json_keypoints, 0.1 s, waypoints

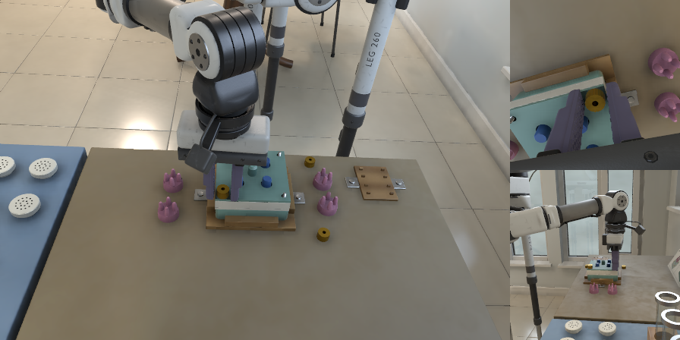R 706 12 66, 0 0 -100, 31 -95 -1, 24. Base. Camera 1074 155 489, -70 -19 -69, -33 94 8
{"arm": {"points": [706.2, 11.0, 185.9, 698.9, 32.3, 66.0, 712.4, -9.1, 65.8]}, "base": [0.0, 0.0, 0.000]}

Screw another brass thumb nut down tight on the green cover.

{"arm": {"points": [706.3, 11.0, 185.5, 697.9, 24.6, 65.6, 713.4, -1.7, 65.4]}, "base": [-0.1, 0.1, 0.000]}
